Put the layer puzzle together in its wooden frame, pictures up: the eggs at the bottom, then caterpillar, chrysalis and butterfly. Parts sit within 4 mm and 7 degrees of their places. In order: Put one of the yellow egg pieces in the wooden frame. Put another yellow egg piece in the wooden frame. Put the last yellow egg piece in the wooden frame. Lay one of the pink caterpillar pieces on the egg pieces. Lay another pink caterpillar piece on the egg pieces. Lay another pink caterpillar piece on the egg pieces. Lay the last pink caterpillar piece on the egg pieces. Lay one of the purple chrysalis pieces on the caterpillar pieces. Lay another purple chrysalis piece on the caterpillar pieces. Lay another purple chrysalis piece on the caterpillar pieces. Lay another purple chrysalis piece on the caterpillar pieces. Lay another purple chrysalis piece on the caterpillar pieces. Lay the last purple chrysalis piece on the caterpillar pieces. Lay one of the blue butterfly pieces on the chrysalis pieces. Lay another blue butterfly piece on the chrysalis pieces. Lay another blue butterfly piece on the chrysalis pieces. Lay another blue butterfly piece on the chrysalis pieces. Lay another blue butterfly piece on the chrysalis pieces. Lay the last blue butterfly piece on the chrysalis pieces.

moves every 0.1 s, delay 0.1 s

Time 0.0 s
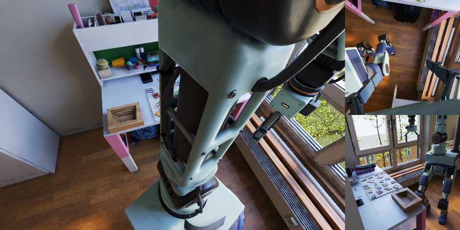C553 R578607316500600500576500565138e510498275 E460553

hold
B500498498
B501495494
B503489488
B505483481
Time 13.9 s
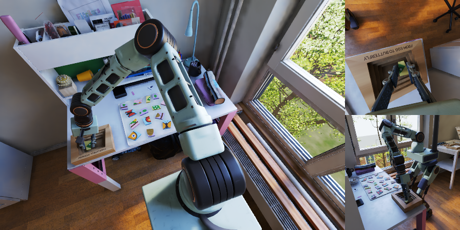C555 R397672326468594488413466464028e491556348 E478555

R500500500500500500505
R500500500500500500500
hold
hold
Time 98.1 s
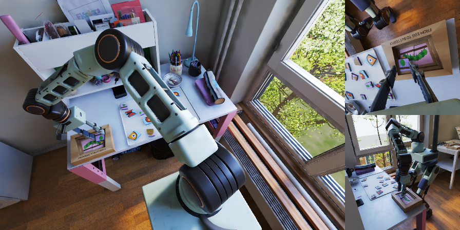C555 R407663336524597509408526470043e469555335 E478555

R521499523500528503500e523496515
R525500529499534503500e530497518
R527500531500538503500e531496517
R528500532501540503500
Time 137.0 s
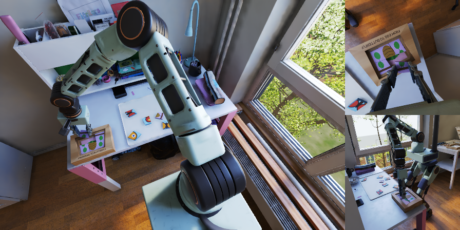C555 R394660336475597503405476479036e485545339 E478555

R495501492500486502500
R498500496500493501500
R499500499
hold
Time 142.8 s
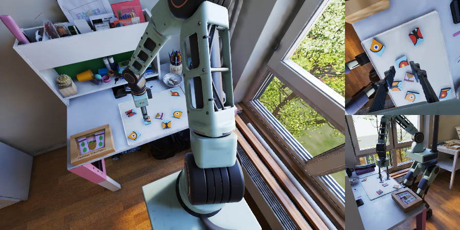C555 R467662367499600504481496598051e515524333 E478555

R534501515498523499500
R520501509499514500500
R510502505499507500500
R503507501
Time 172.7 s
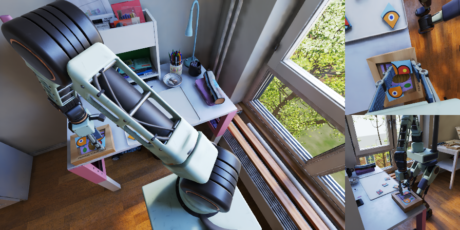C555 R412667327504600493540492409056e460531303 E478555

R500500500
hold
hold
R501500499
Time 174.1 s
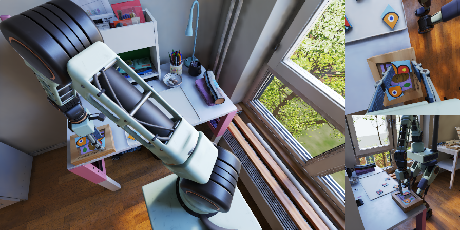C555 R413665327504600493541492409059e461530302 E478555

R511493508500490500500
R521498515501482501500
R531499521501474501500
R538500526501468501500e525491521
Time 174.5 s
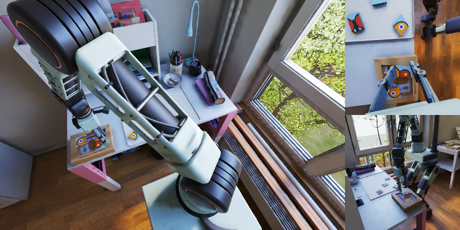C555 R418662331504600494554493416049e465527304 E478555

R540500529501465501500
R542500530501464502500
R542500530500463502500
R543500530500463501500
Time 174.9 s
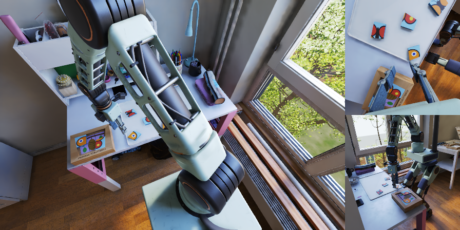C555 R434662343504600498588496453049e477523313 E478555

R542500529500464501500
R541501529500464502500
R540503529500465502500
R533509523500471501500
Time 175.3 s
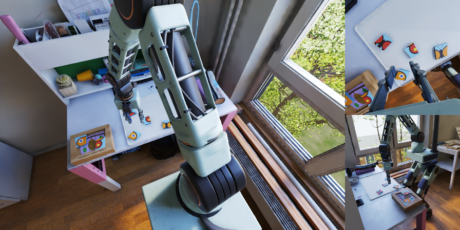C555 R453662356501600500600499506049e492521322 E478555

R526513518499478500500
R515512511499486500500
R507509505500494500500
R501505501501498500500
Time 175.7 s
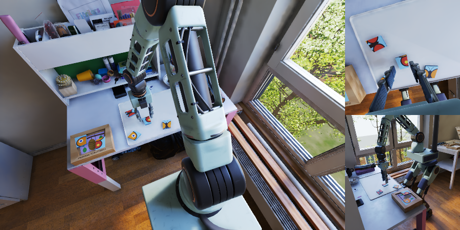C555 R465667364500600499591500540049e501524330 E478555

R500502500
hold
hold
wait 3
R500505500
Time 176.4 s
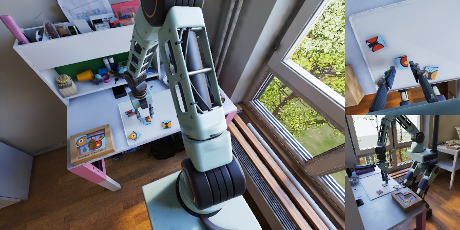C555 R465668364500600500591500541049e501525330 E478555

R500510499
R501513499
R501513499500501501500
R500511500
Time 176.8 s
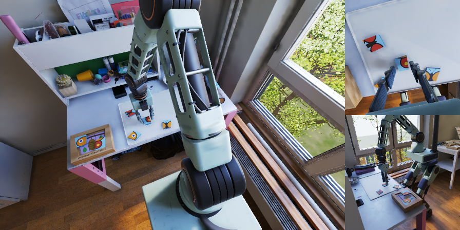C555 R465670364500600500591500541049e499527332 E478555

R500506500
R499502500
hold
hold
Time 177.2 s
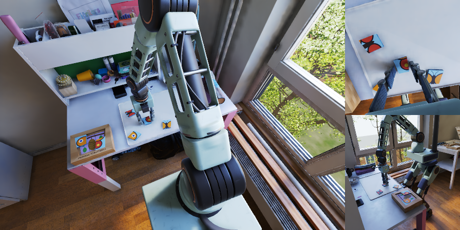C555 R465674364499600500591501540049e499529333 E478555

R500500500501500500488
hold
hold
hold
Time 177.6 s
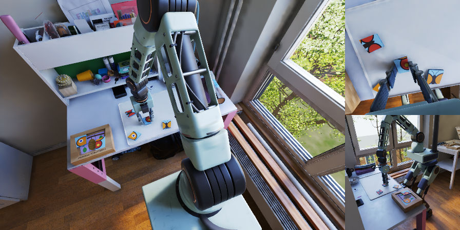C555 R465674364499600501591500540040e498528333 E478555

hold
hold
R500493500500500500497
R498485499499500500497
R491474494499500500497
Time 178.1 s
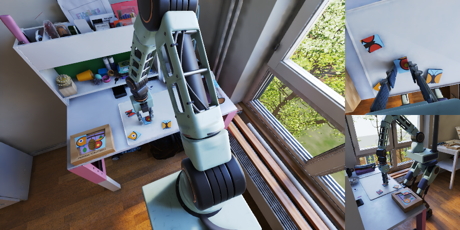C555 R465672364499600501591500540039e499528332 E478555

R482468489499500501500e506482484
R472474481499500501500e498487485
R464486476498500501500
R457494472498499501500
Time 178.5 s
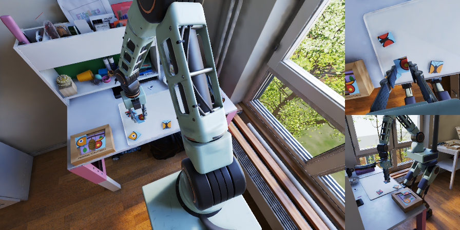C555 R455661358498600499591502540039e500521326 E478555

R457498472498500502500
R457500472497500502500
R456500472497500502500
R456500472498500502500
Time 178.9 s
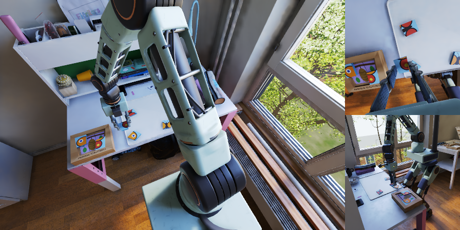C555 R437660346496600496591506541039e491522323 E478555

R457501471498500502500
R456500471498500502500
R457500472498500502500
R456500471497500502500
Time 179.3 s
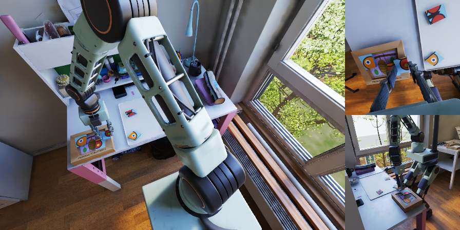C555 R418660333494600493591509540039e480525320 E478555

R457501471497500502500e479513497
R461502475498500502500
R466504478499500502500
R475503483499500502500
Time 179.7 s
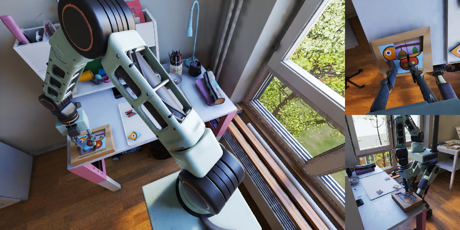C555 R400661321492599489591512540039e470531317 E478555

R485501490
R493500496
hold
R501500501499500501500
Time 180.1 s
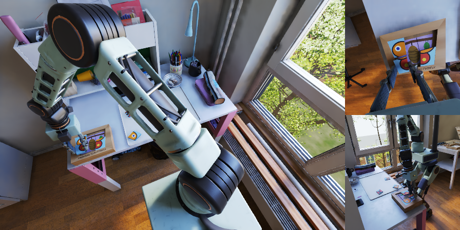C555 R394662317491599489591513540039e466534315 E478555

hold
hold
hold
hold
R499501500501500500500
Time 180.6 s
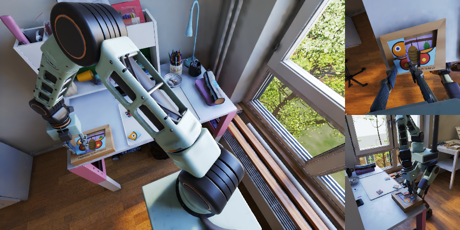C555 R394662318490599488591514540039e466534316 E478555

R499503500502501499500
R500504500
R500504501
R500504501
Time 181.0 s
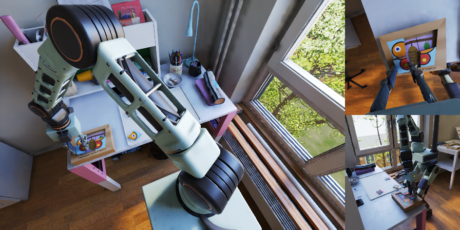C555 R394663318491599489591513539039e465534315 E478555

R500504500
R500503500
R500501501
R499501501
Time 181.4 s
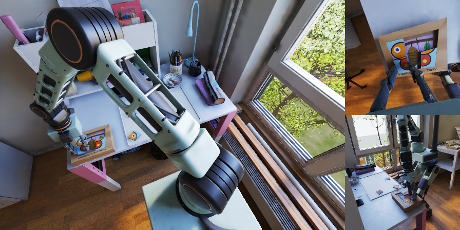C555 R394664318491599489591513539039e465535315 E478555

R500502500501500501500
R500503499503500501500
R501503499504501501500
R500504499504501501500
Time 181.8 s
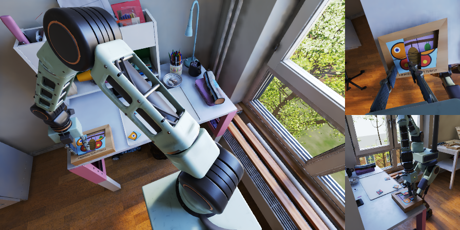C555 R394665318490599492591513539039e464535314 E478555

R500504499504500501500
R499502499503500500500
R499500499
hold
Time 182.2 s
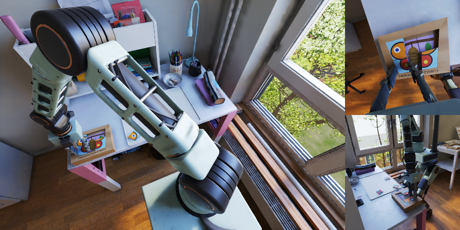C555 R394667317489599497591511539039e462534311 E478555

R499500500500500500505
hold
hold
hold
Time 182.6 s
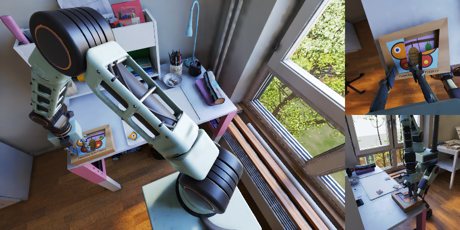C555 R393667317489599497591511539044e462534310 E478555

hold
R499500499
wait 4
R500492500500500500517
R501486500
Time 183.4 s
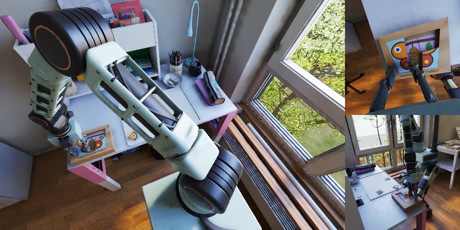C555 R393667317489599497591511539044e462534310 E478555

R502487502
R504494506500499500500
R511498515500498499500
R519500525500497499500
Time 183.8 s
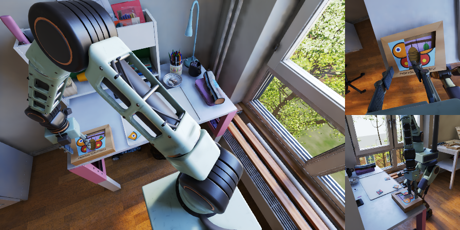C555 R394662318489599497591511540062e464531310 E478555

R526501534500496498500
R531500541501495498500
R533500544501495498500
R533500545501495497500
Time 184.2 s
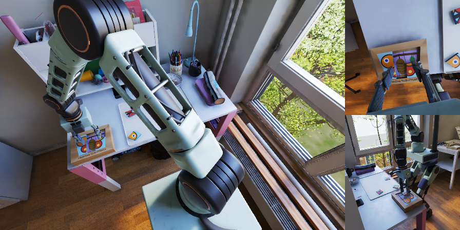C555 R405662332491600497589509545062e471530317 E478555

R533501545501495497500e522504523
R533500545501495497500
R534500545501495497500
R533500544501495498500
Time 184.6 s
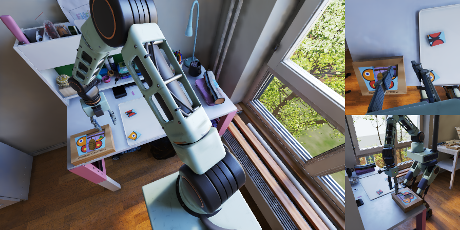C555 R419662352495600498585505552062e481531326 E478555

R533500544501495498500
R532500543501495498500
R527500536501496498500
R521500527501497498500
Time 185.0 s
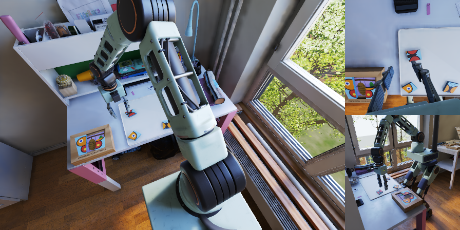C555 R434662371498600499581502559062e489534334 E478555

R512501516501498499500
R505503507
R501508502
R500513501
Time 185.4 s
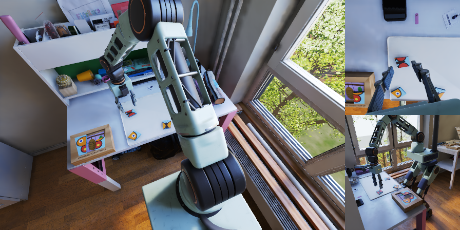C555 R440663379500600499579501561061e493536337 E478555

R499513500
R499510500
R500505500
hold
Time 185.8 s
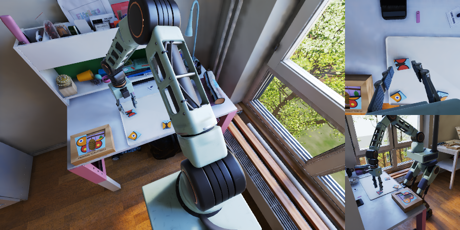C555 R440668379500600499579501561062e491539338 E478555

hold
hold
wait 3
R500505499
R500510499501499500500
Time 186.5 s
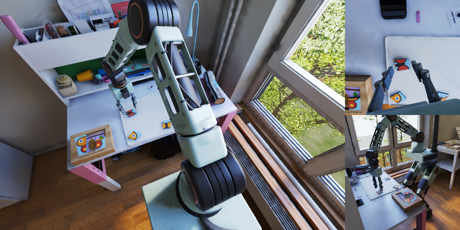C555 R440668379500600500579500561061e491539338 E478555

R501514499
R501514499
R500511499500500501500
R499506500
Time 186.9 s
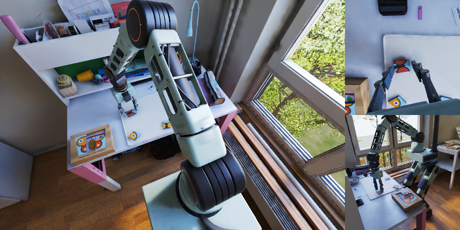C555 R440674379500600500579500562062e489541339 E478555

hold
hold
R500500500500500500489
hold
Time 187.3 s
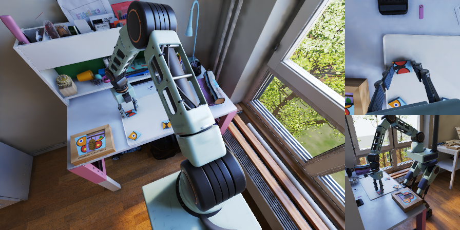C555 R440675379499600501579501562061e489542340 E478555

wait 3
R500500500500500500497
R500500500500500500497
R500500500500500500497
hold
R500499500
R500493499
R499484497500502500500
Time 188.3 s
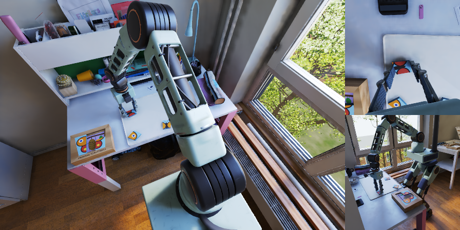C555 R440674379499600501579500562053e489542340 E478555

R494473492500509499500
R488468484500516498500
R482475474499524498500
R478487467499531497500e480489478
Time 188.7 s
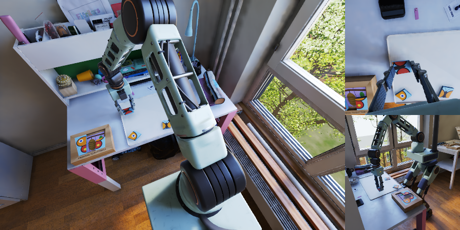C555 R437664375500600501586500551053e488535334 E478555

R474495463499535497500
R473498461498537497500
R474499461498537497500
R474500461498537498500
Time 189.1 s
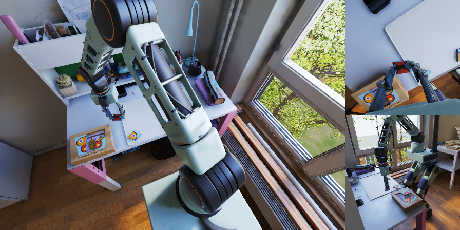C555 R427660359504600498600497504053e478531325 E478555

R473500460498537498500
R474500461497537499500
R474501462497537499500
R474501462497537500500
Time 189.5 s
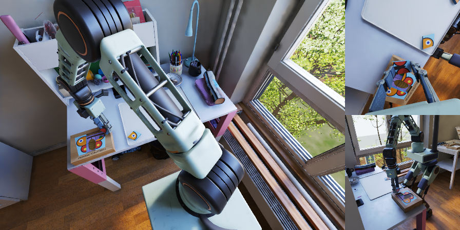C555 R417660344504600493590493457053e469531315 E478555

R475502465497534500500
R478503469497530500500
R484503477498522500500
R491502487499512501500
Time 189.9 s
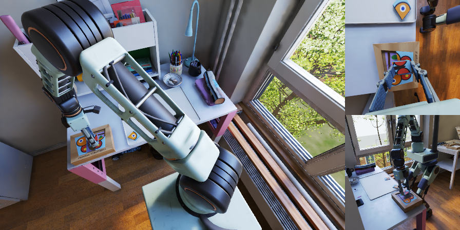C555 R404661327499599487551489415053e462531307 E478555

R496500495500506501500
hold
R500500499
hold
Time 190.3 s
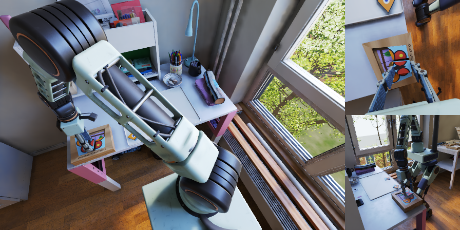C555 R402662323497599487541489409053e461531305 E478555

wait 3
R501501500
R501503500
R501504499
R500504499
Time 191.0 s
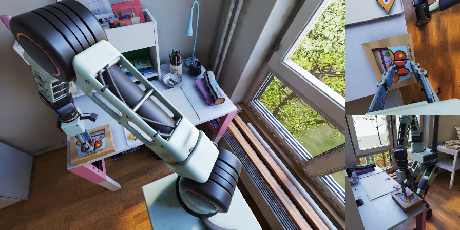C555 R402662323497599487541489409053e461531305 E478555

R500504500
R500504501
hold
R501500501
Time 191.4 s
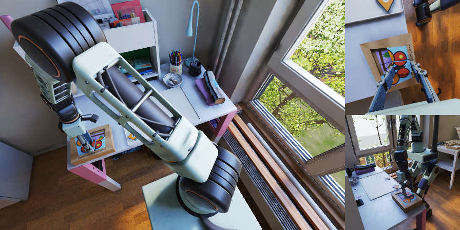C555 R403664323497599487541489409053e460532305 E478555

R501500500501500499500
R501501500
R500503499502500498500
R499504500503500497500
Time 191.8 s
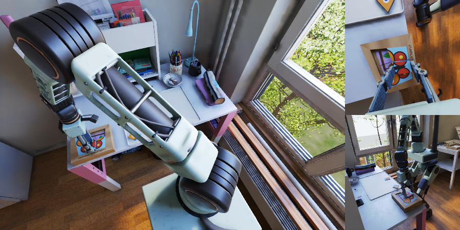C555 R403664323497599487541489409053e460532305 E478555

R498504499503500496500
R498504499503500496500
R499503499
R501501499
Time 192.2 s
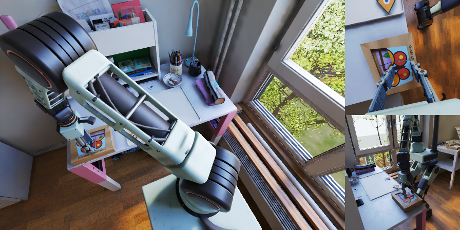C555 R402666323502600491540491409053e456534301 E478555

hold
R500500499500500500505
R500500499
hold
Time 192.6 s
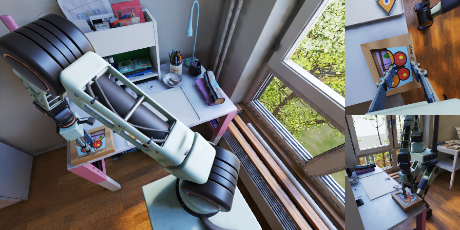C555 R402667323503600492540492409056e456534301 E478555

hold
hold
R500500499
hold
hold
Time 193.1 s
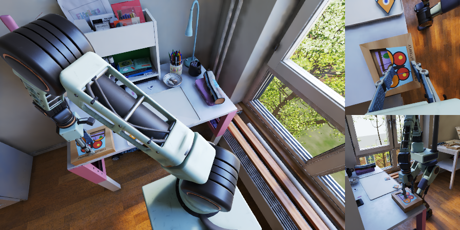C555 R402666322503600492540491409058e456534300 E478555

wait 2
R500492501500500500497e505496503
R502485501500499500500
R508488504500497500500
R517495507500493500500
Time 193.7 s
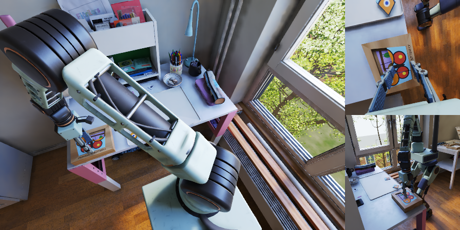C555 R403663322503600492541492409055e458532301 E478555

R530498513501489500500
R542499517501485501500
R549500519501482501500
R552500521501480500500
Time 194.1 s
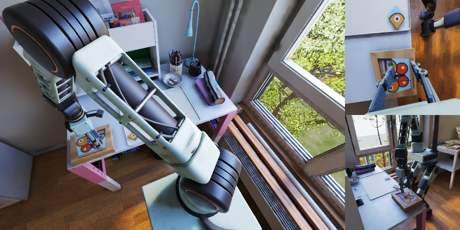C555 R415662328503600494555493417055e465527304 E478555

R552500521501480500500
R552500521500481501500
R553500521500481501500
R552500521501480500500
